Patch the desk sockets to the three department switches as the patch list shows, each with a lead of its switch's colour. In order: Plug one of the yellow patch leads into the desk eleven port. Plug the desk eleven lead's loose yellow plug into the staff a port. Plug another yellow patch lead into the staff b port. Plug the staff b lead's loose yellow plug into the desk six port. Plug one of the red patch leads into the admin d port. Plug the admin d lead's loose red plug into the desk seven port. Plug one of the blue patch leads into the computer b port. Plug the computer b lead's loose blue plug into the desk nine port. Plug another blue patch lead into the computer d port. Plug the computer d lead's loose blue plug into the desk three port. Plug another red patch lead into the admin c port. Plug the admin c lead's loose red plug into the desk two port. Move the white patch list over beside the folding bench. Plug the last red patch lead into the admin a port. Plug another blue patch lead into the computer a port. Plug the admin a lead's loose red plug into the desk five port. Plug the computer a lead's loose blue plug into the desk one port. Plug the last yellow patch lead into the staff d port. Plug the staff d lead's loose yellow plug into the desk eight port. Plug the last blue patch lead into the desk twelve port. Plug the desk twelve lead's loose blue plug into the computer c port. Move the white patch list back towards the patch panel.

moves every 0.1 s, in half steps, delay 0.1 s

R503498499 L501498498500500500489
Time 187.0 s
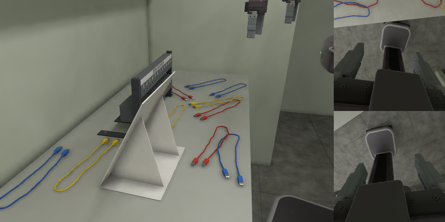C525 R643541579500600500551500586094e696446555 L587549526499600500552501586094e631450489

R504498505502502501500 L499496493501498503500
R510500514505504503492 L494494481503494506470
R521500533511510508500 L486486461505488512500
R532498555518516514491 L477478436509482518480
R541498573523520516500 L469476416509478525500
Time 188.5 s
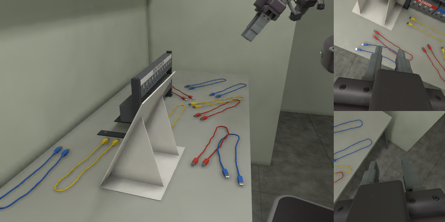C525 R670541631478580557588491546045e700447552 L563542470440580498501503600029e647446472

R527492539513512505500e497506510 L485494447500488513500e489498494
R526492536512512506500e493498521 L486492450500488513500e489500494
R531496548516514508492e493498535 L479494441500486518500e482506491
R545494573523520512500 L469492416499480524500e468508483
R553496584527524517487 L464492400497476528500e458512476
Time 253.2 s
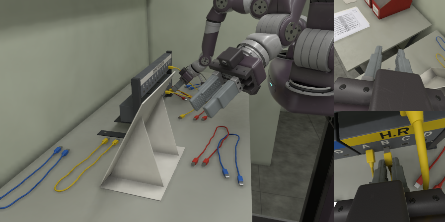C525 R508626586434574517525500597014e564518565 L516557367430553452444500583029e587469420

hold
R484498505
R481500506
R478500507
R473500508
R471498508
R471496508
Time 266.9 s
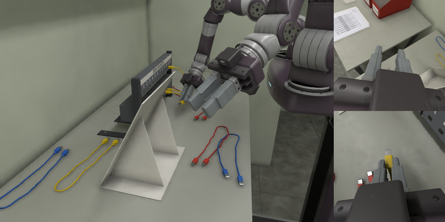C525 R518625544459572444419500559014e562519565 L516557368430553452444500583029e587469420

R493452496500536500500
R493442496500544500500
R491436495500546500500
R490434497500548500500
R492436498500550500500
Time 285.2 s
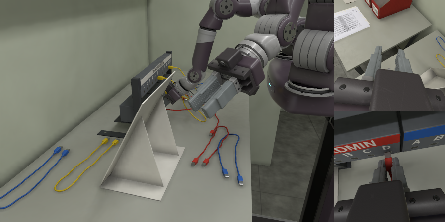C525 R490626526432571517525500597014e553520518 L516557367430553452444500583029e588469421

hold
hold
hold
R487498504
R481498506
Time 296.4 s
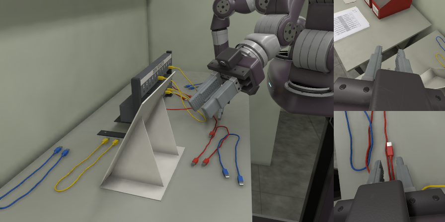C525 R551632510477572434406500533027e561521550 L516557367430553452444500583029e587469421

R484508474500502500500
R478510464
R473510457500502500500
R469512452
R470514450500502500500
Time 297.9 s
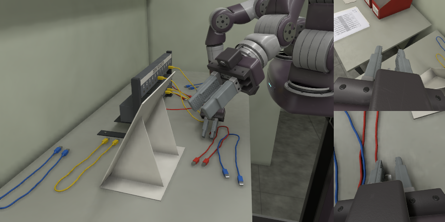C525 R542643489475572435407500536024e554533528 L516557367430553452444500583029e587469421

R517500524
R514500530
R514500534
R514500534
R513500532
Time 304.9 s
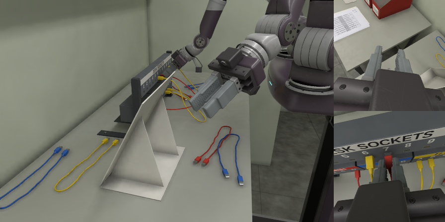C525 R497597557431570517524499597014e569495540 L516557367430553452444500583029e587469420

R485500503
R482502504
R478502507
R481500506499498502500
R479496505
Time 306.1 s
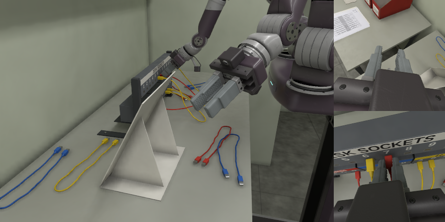C525 R496597557432572517524500597014e568496540 L517557367430553452444500583029e587469420

R476496508
hold
R474498507
R472500506
R474502507
hold
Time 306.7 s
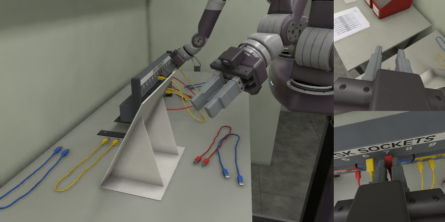C525 R496597557432572517524500597014e568496540 L517557367430553452444500583029e587469420

hold
R474500507
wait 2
R481498506
R487498504
R495498502
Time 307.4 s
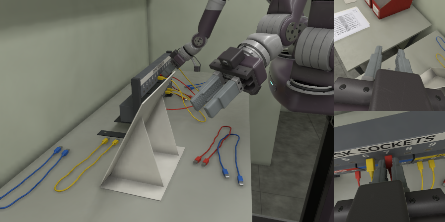C525 R496597557432572517524500597014e568496540 L517557367430553452444500583029e587469420

R497498501502500505510
R500498500501500503500
hold
hold
R504496500
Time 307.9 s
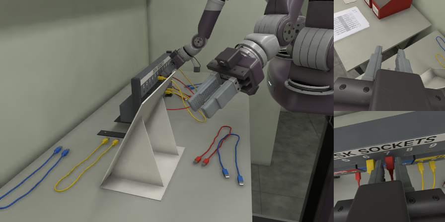C525 R495597557431571517524500597024e568496540 L516557367430553452444500583029e587469420

R504492500
R507484499
R513468498
R521454495499500497503
R539438491498500490500
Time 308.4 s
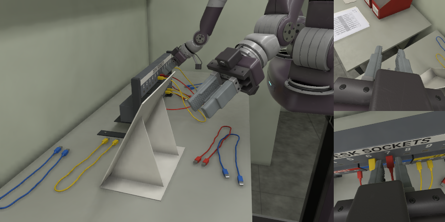C525 R497592556431571517524500597024e570493539 L516557367430553452444500583029e587469420

R556430488495500484504
R561430487495500484500
R556438488495500484500
R540456489496500487500
R523474494498500490500
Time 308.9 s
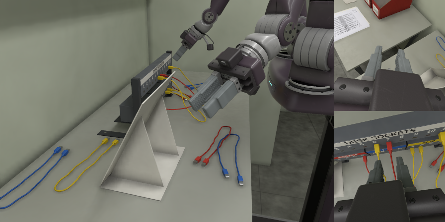C525 R511575553441579514524500597028e587477535 L516557367430553452444500583029e587469420

R513488498
hold
hold
hold
R508504511502498501500
R518512518499494502500
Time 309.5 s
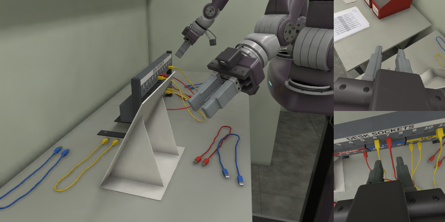C525 R513573553443581514524500597028e590474534 L516557367430553452444500583029e587469420

R532524530496488503500
R546536542496480503500
R556542552499476502500
R563546557500476504500
R566548559500476504500
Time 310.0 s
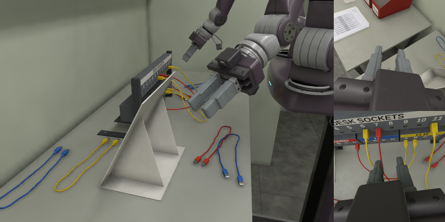C525 R522580562440580506510501599028e589475544 L516557367430553452444500583029e587469420

R566548559498474504500
R566548559498474504500
R563550560500476504500
R563548560501476503500
R564548558501476503500
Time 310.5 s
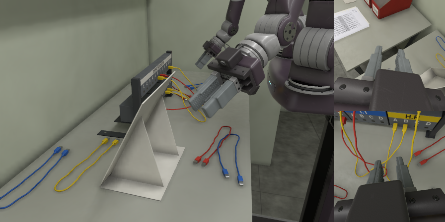C525 R539594578438577490487502599028e592485567 L516557368430553452444500583029e587469420

R564548558501476503500
R566548559500476504500
R565548561500476504500
R563548560501474503500
R564550558499474502500
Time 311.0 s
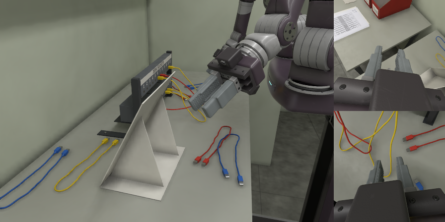C525 R557608595439575475464502593028e602500588 L516557368430553452444500583029e587469420

R564550558501476503500
R563550560501476503500
R561550556501476503500
R553552550501476503500
R542552540501478503500
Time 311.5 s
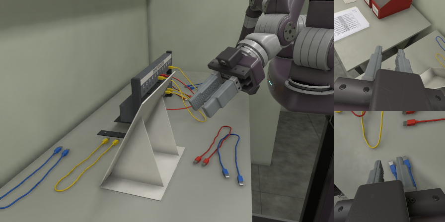C525 R574622611444573460442501582028e614520601 L516557368430553452444500583029e587469420

R523542521502486501500
R506528505502492501500
R496514498
hold
hold
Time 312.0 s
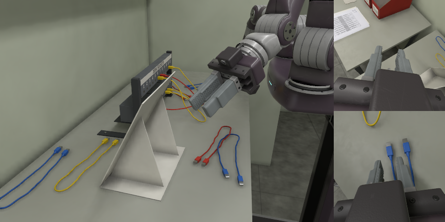C525 R580632617449572453433500574028e617535604 L516557368430553452444500583029e587469420

hold
hold
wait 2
R499496497
hold
R499498497
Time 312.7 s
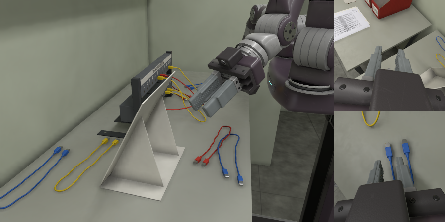C525 R580632617449572453433500574028e616534604 L516557368430553452444500583029e587469420

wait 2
R497502496
R493506492500498500500
R488512485500496500500
R482518479500494500500
R478524477500494500500
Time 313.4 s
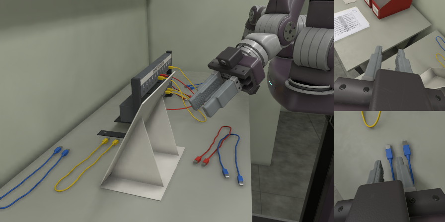C525 R578633615449572453432500573028e615535604 L516557368430553452444500583029e587469420

R478528477500496500500
R484528483500498500500
R489526490
R496522495
R499518497
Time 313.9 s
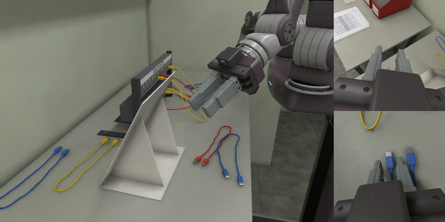C525 R573641610451572450429501571028e610542603 L516557368430553452444500583029e587469420

R502512496
R501506498
hold
hold
hold
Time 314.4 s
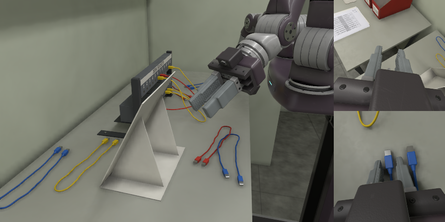C525 R573644610451572451429500571028e610544603 L516557367430553452444500583029e587469420

R501502498
R501500498501498498472
hold
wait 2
R502498496
R502490496
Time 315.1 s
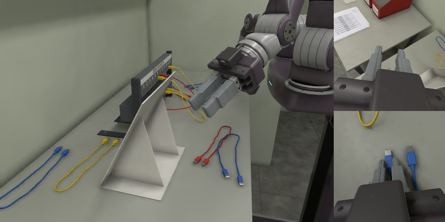C525 R573644610451572451429500570014e610544603 L516557368430553452444500583029e587469420

R501478498
R499460497
R499446497
R501438498
R501440498
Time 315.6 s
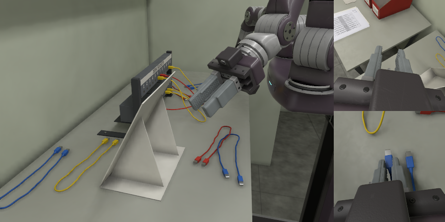C525 R573635610452573451429500570014e610536603 L516557368430553452444500583029e587469420

R501454498
R501472498
R501486498
hold
hold
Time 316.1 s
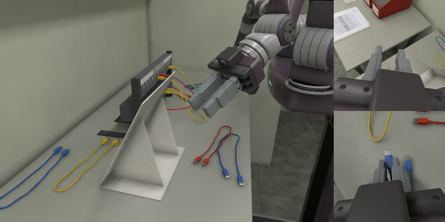C525 R573626610452572451429500570014e610527602 L516557368430553452444500583029e587469420

hold
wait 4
R503494486500504500500
R502490470500508500500
R503480447500516500500
R503472425500522500500
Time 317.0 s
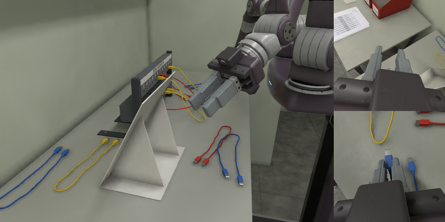C525 R573625606449572453432500573014e611524601 L516557368430553452444500583029e587469420

R505466408500526500500
R505462399500526500500
R506462397499528502500
R504464398497528501500
R494466400498530499500e488464471 Le502500501
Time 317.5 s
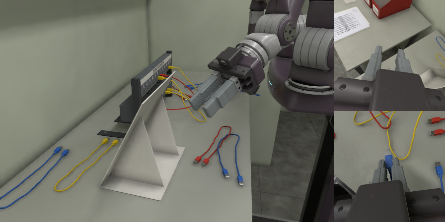C525 R574616581439572468453500588014e612507593 L516557368430553452444500583029e587469420

R483470399500532500500
R469476403500532500500
R456484412500532500500
R440492421500534500500e385510413 Le500502500
R427498433500534500500
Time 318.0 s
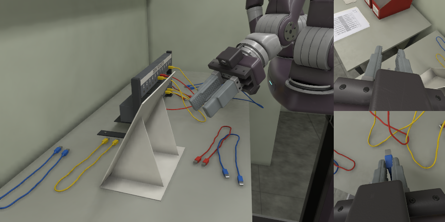C525 R566610555432572487481500598014e600502582 L516557368430553452444500583029e587469420

R414502444502532501500
R405506457502532501500
R398512479501532503500
R393514494501530503500
R395518506499526502500
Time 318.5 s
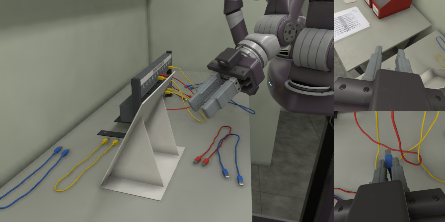C525 R542613543432573508510499599014e569503547 L516557367430553452444500583029e587469420

R399520513499522502500
R407522515499514502500
R417526513499508502500
R425528510
R429526506
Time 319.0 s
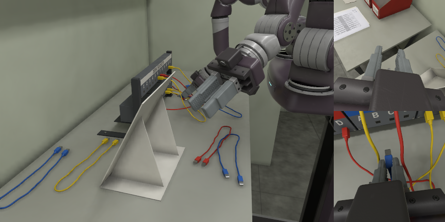C525 R517620546433572517524499597014e561508536 L516557367430553452444500583029e587469420

R438522502
R450520496
R463514497
R479508498
R491502500
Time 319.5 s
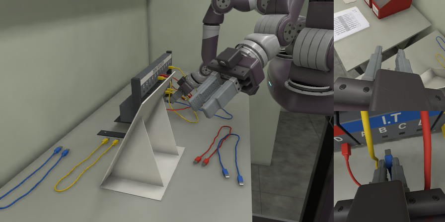C525 R504625545433572517524500597014e556516535 L516557367430553452444500583029e587469420

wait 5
R501498503
hold
hold
hold
R499498502
